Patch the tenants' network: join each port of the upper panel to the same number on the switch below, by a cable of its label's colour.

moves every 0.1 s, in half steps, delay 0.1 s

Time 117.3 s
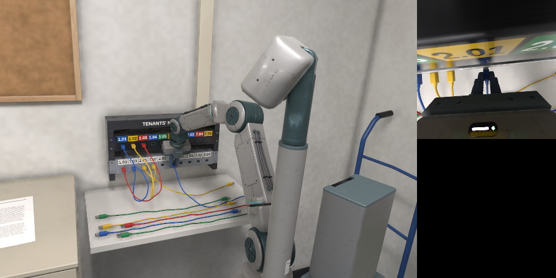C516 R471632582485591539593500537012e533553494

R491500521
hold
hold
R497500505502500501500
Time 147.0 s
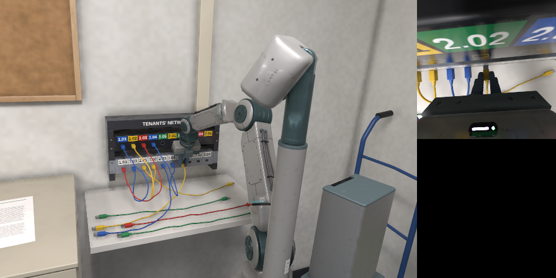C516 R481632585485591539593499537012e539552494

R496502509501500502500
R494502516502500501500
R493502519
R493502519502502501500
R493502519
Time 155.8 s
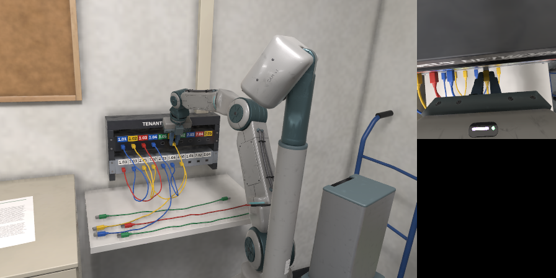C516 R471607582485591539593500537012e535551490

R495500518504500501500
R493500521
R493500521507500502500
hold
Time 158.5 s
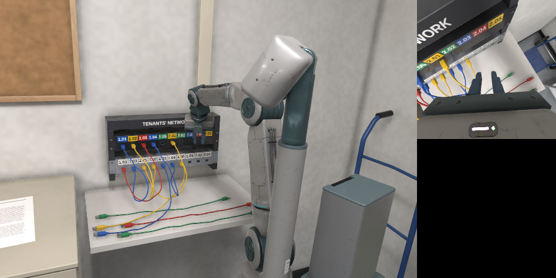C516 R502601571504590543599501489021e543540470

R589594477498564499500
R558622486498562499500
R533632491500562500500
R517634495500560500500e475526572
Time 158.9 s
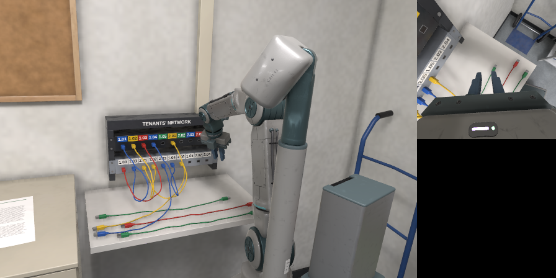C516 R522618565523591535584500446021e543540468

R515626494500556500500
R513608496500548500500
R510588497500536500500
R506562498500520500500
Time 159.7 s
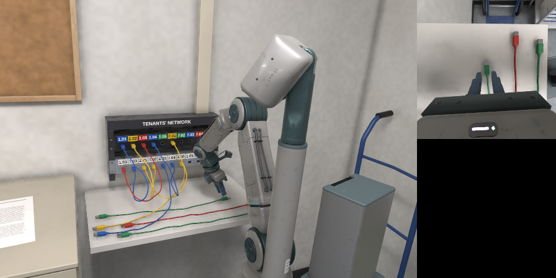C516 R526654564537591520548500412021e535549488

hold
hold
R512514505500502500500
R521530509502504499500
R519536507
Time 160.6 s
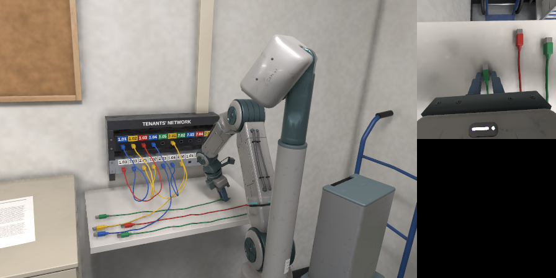C516 R530661565537591520546501411022e534551491

hold
hold
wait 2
R495482504
R489462505500496500500
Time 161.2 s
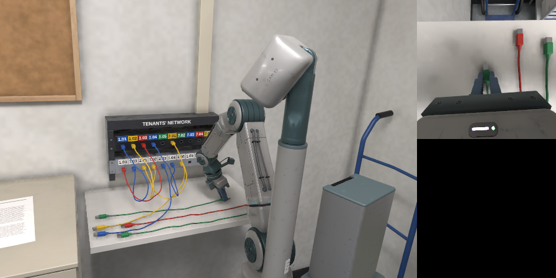C516 R529661565537591520547500412012e534551491

R481444505500480500500
R471438508500460500500
R464438512500446500500
R456442514500438500500
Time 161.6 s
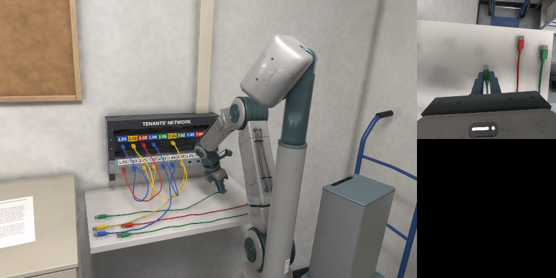C516 R526651566534591525559500419012e536548486

R451446516500436500500
R447450517500436500500e525488478
R445454518500436500500
R443458520501436502500
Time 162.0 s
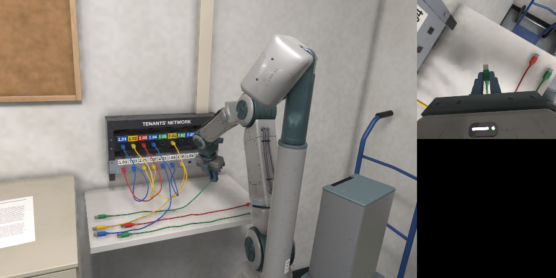C516 R516639570520591537588500453012e540544480

R440460521501436502500
R441464525500438500500
R444474530500440500500
R448484536500442500500
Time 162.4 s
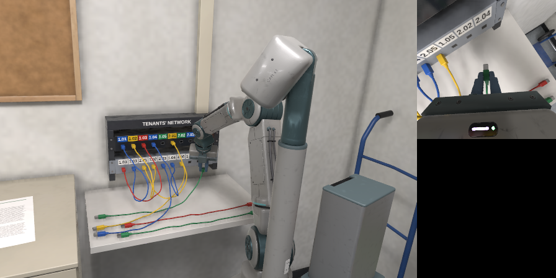C516 R504631574501591542600500497012e544544480

R458496537501450502500
R468506534501460502500
R480512531500476500500
R488514524500490500500
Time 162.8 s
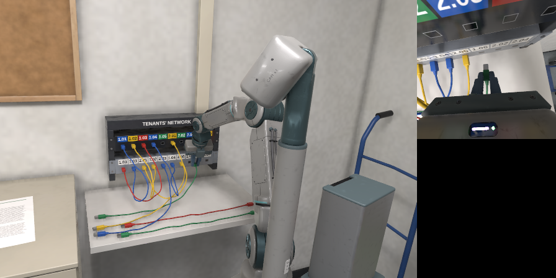C516 R495630582486591540595501532012e547548488

R493510512
hold
R500500500
hold
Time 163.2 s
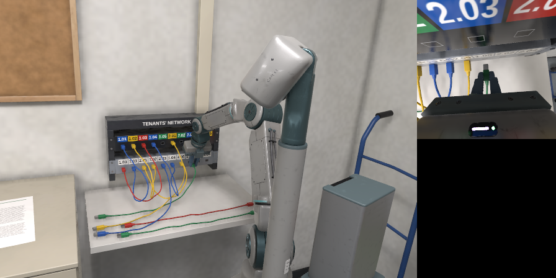C516 R493632585484591539593501536012e547550492

hold
R496500507499498498500
R492500515
R493500519
R494500516
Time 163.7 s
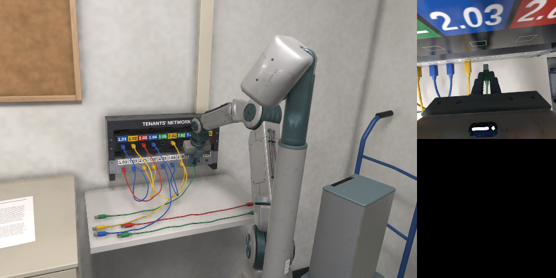C516 R492632586485591539593500537012e546551494

R497500511
R496500509502500499500
hold
hold
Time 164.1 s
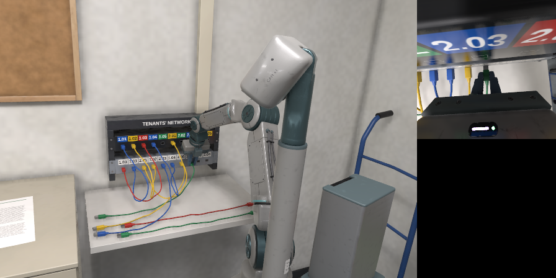C516 R491632589485591539593500537012e545552496

hold
R496498509502500501500
R494498514
R494498516503500503500
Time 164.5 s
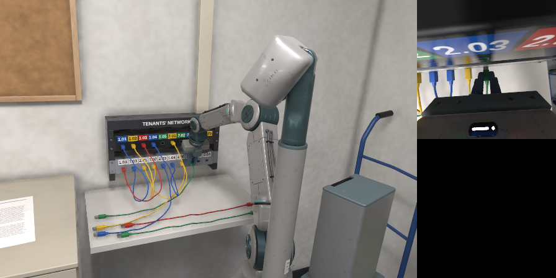C516 R491632590485591539593499537012e545553496

R494498516
R493498519505500503500
R493498519
hold
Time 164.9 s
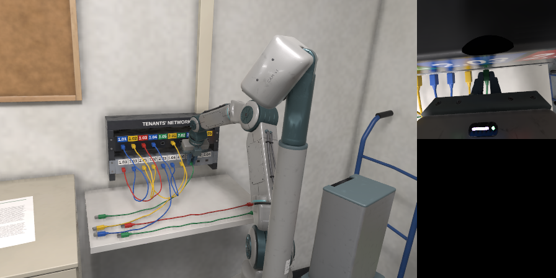C516 R490632591484591539593500538012e545554497

hold
R498498507
R502498499502500501500
R501498498
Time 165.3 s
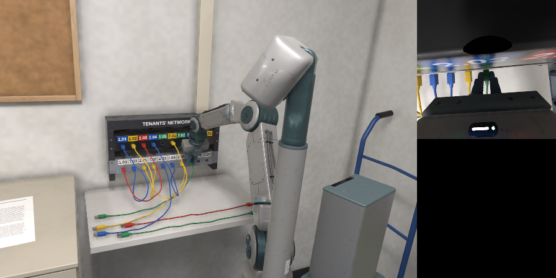C516 R490632591484590539593500538012e545554497

hold
hold
Re505502503
R500498500499502498510
R500498500500502500509
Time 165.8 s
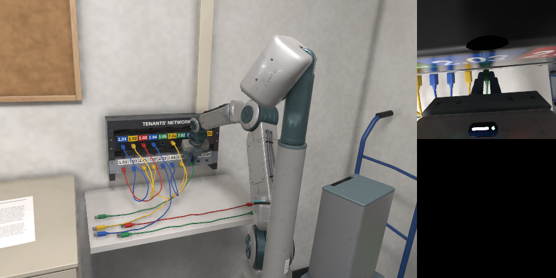C516 R490632591484590540593500538012e545553497

R500498500500500500500
R502500499
R502498499
R507484490500502500500
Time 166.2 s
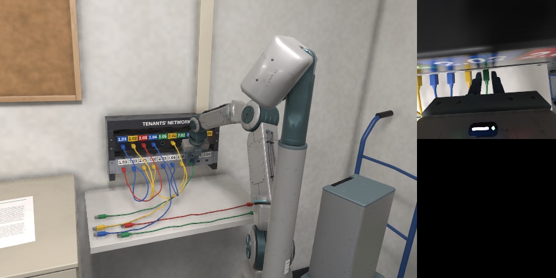C516 R490632591484590540593500537021e545554497

R519470478500508500500
R544474463500526500500
R568490454500546500500
R583508449500558500500
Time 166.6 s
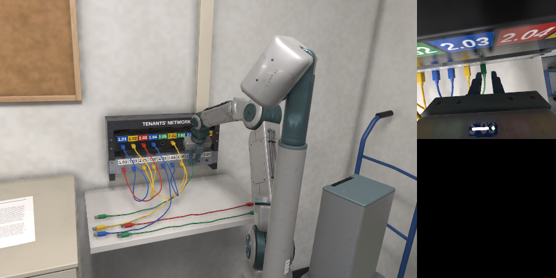C516 R495627587488590541596500530021e546550491

R590520450499564498500
R592528451499566498500
R592528451500566500500
R594528451498566501500
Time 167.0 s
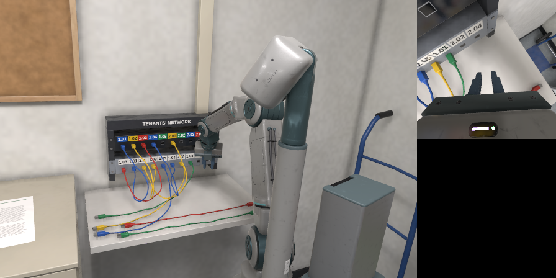C516 R513631576506590542599500486021e545543479

R592530451498568501500
R590534452499568498500
R588536452499566498500e508498498
R585542455498564501500
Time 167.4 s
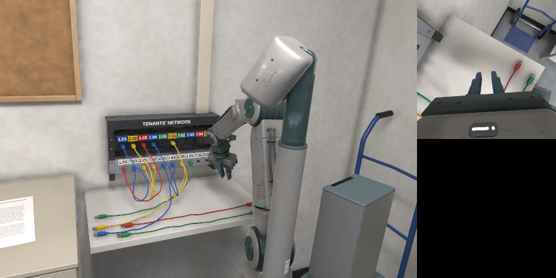C516 R532637565525591535581500441021e544541473

R578550461498562501500
R562552468499552498500
R545550475499542498500
R532542483500524500500
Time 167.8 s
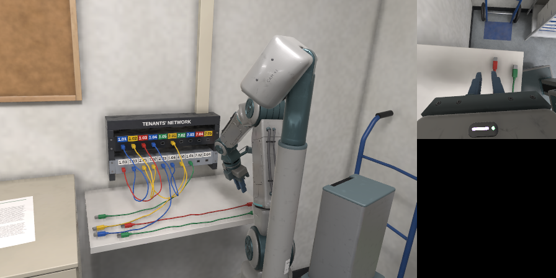C516 R548647557537591520549500413021e545542476

R520530490500510500500
R510516493
hold
hold
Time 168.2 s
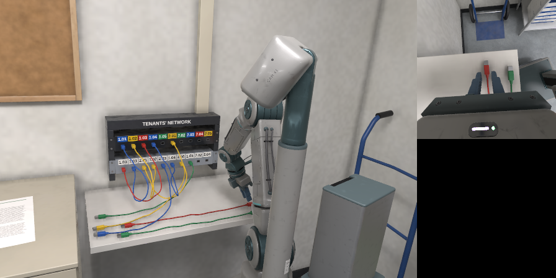C516 R553653554539591516539499408021e545544480

hold
hold
R509516504501500502500
R519532507501502502500
R517538508
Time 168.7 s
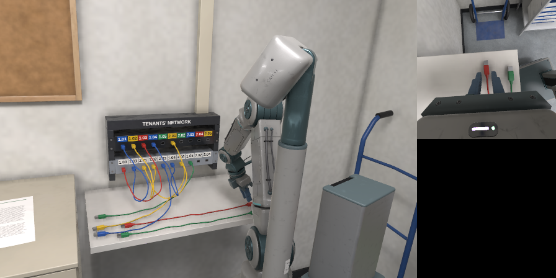C516 R553654554539591516539500408021e545544480

R507532502
R502518499
R500506500502500499478
hold
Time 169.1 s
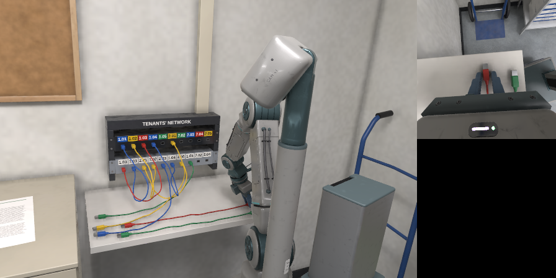C516 R555661555539591516538500408021e545546484

R501502502500500500500
hold
hold
R500502500
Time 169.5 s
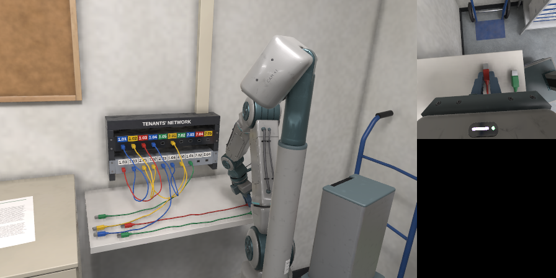C516 R555661555539591516538500408012e544546484

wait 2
R495484504
R488466510500496500500
R478448517500482500500
R469440521500466500500
R460438528500452500500
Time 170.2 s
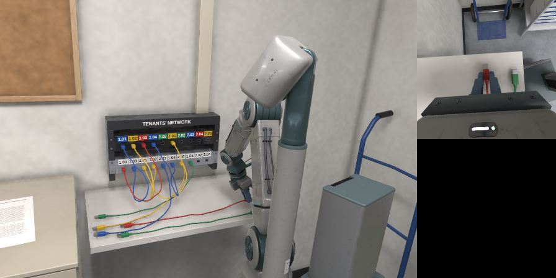C516 R553655557538591518543500410012e545544481

R455442531500444500500
R448450537500440500500
R442454539500440500500
R441460542500440500500
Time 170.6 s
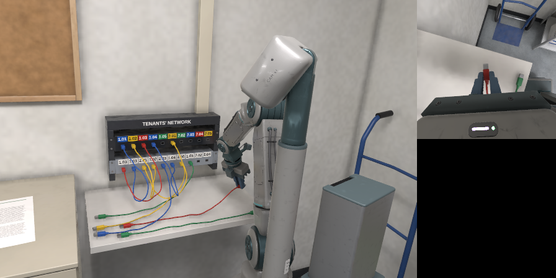C516 R544643563529591531573500432012e547542475

R442462544501440502500
R440466544501440502500
R440466544500440500500
R440468546500440500500
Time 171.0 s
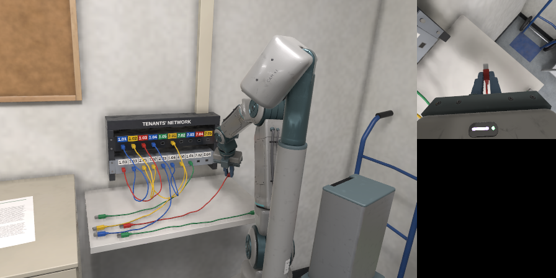C516 R531635573513591540595500469012e548542475

R441472548501440502500e525514537
R446482551501442502500
R452492549500446500500
R461502546502454499500
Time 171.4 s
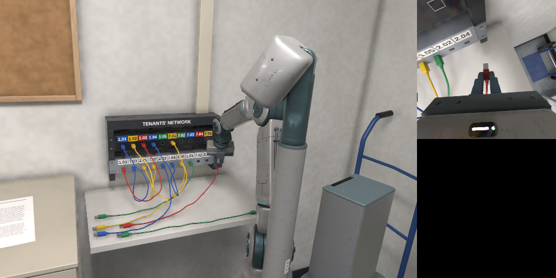C516 R519629583495591541599500511012e552545482

R472510541502466501500
R482514532501480502500
R488514522500490500500
R493508512
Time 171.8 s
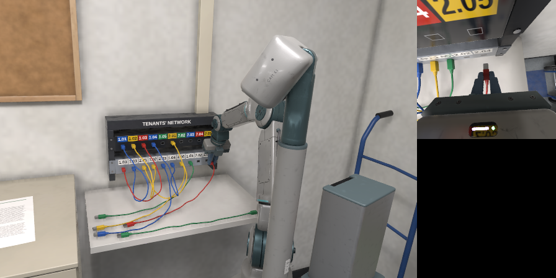C516 R513631591484591539593501536012e555550492

hold
hold
hold
hold
R498500507500502500500
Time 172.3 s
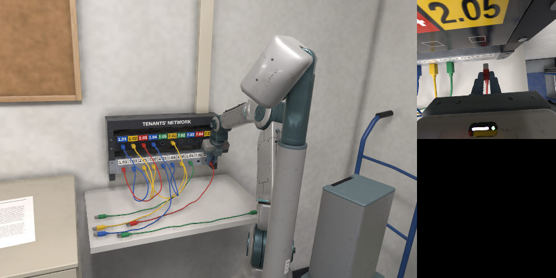C516 R512632593484591539593500537012e555551494

R495500512
R492502515
R494500514
R495498512
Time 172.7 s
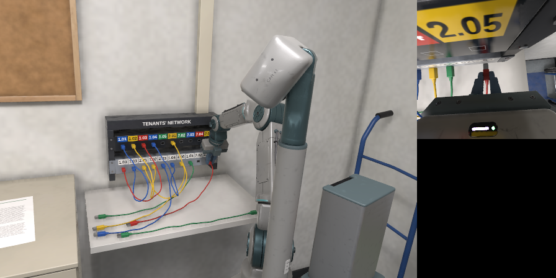C516 R511632595484591539593500537012e554552496

R496500509
hold
hold
hold
R497500511502500501500
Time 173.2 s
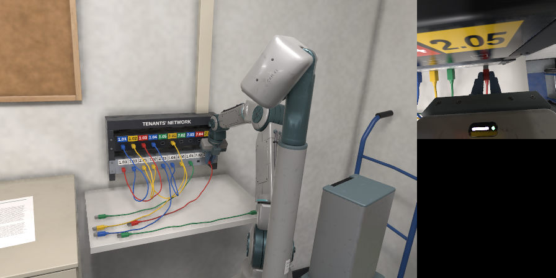C516 R510632597484591539593500537012e554553497

R494500516
R495500518504500501500
R495500518
R493500521
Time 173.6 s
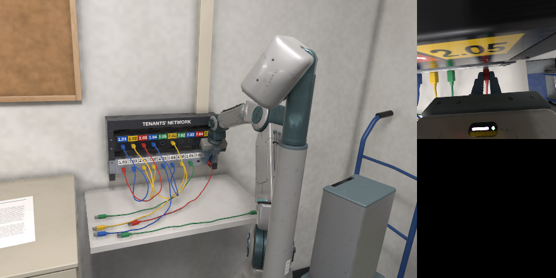C516 R510632598484591539593500537012e554554498

R492500523
hold
hold
R500500506
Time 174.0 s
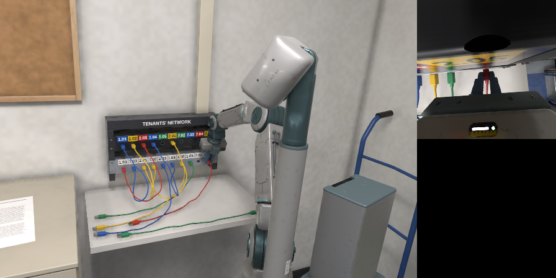C516 R510632599485591539593500537012e553555499

R502500499502502501500
R503500497
hold
hold
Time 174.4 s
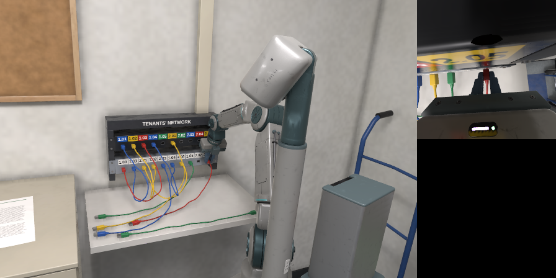C516 R510632599484590540593500537012e553554498

R502498499
R500498500500500500510
R500498500500500500509
hold
R500500500
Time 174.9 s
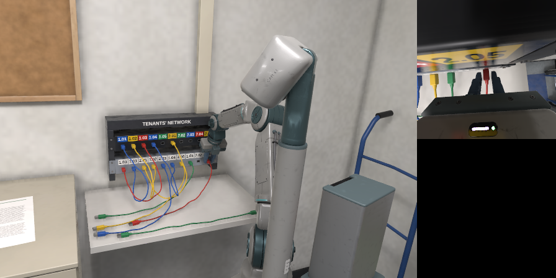C516 R510632599484590540593500537021e553554498

R502498499
R506486490
R510472478500504500500
R527468457500520500500
R542474436499538498500
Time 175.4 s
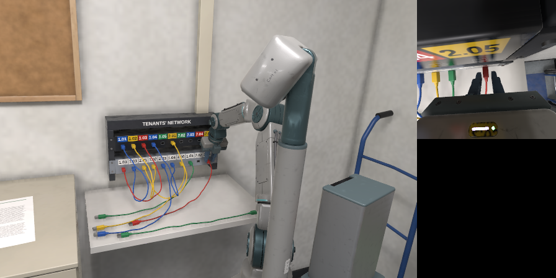C516 R511629597484590540593500536021e554552496

R554484420499552498500
R561496414500558500500
R567506413498560501500
R567508413498560501500
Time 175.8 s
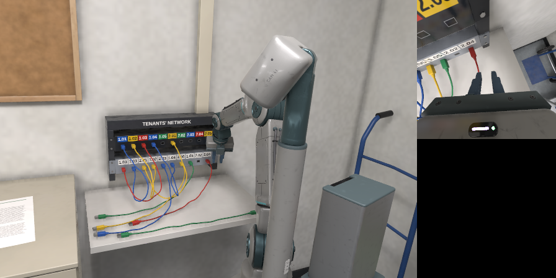C516 R521625581499590543600500503021e550543479

R565508413498560499500
R567508413499560498500
R567512413499560498500
R565520413498562501500
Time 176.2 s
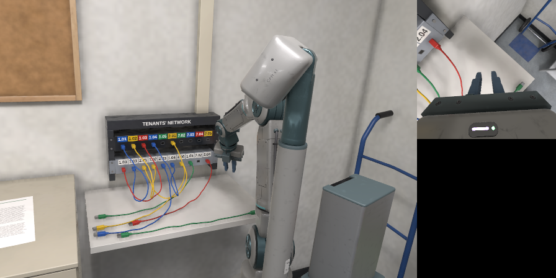C516 R535627563516590539592500461021e549538463

R561538420498562501500
R555554428498560501500
R542568442500556500500
R533576455500554500500
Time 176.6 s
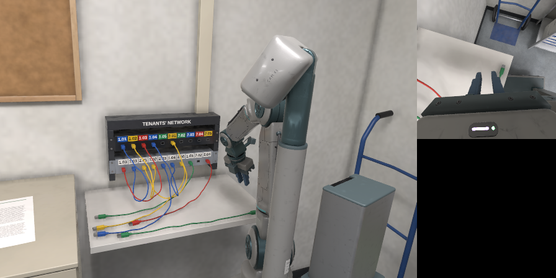C516 R547634546531591529567501426021e549537456

R523574471499544498500
R515564479498534501500e502512551
R510548485500520500500
R508532492500508500500
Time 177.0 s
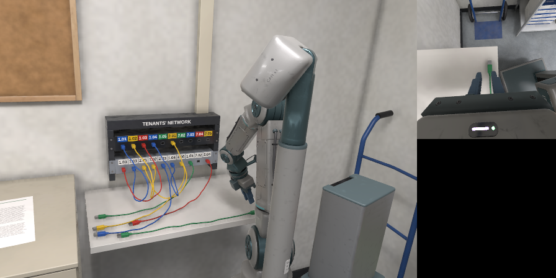C516 R552649539539591517540500408021e548539465

R501516496
hold
hold
hold
